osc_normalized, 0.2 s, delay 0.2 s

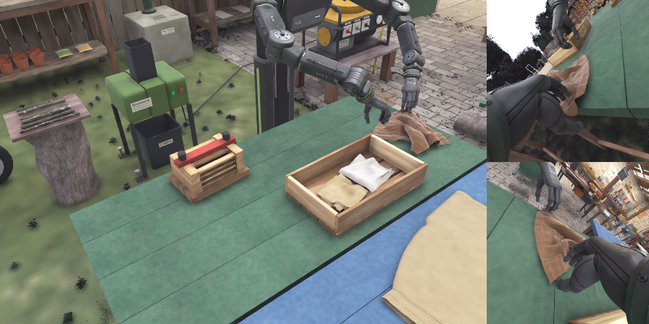R 639 -149 74, 1 1 -100, 50 87 2, 35, tips 12 16 104, 18 63 105, 3 63 105, -11 64 102, -23 65 92. L 600 95 22, 17 -24 -95, -55 78 -30, 52, tips 12 -7 104, 18 -72 105, 3 -71 105, -11 -72 102, -23 -74 92. Base. Camera 1391 -1245 858, -66 44 -60, 59 80 -6

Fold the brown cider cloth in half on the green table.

[0.000, 0.000, 0.000, 0.000, 0.000, 0.000, 0.14, 0.000, 0.000, 0.000, 0.000, 0.000, 0.000, 0.000, 0.000, 0.000, 0.000, 0.000, 0.000, 0.000, 0.000, 0.000, 0.003, -0.026, -0.047, -0.132, -0.089, 0.011, -0.32, 0.000, 0.000, 0.000, 0.000, 0.000, 0.000, 0.000, 0.000, 0.000, 0.000, 0.000, 0.000, 0.000, 0.000, 0.000, 0.000, 0.000, 0.000]
